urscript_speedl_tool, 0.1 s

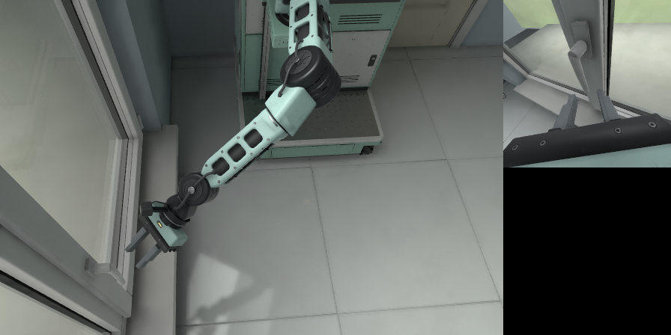R -241 921 297, -66 54 -52, -62 -1 78, 38. Camera 1482, 2 86 50, 100 -3 0

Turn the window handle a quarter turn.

speedl(in_tool([0.000, 0.001, 0.000, 0.00, 0.00, 0.00]), a=5)
rq_move(167)
